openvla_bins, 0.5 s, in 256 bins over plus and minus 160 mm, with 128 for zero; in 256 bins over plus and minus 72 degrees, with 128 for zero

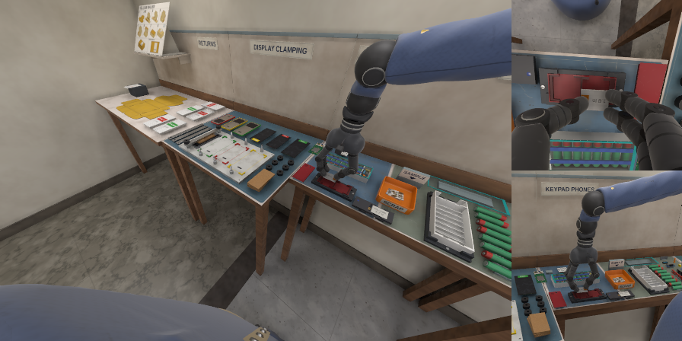R 282 7 634, -2 75 66, -77 -43 46, 23, tips 0 -24 176, 15 22 178, -15 22 178. Camera 470, 0 -76 -65

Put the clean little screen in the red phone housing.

122 138 127 128 128 128 14 128 128 128 128 128 128 128 128 128
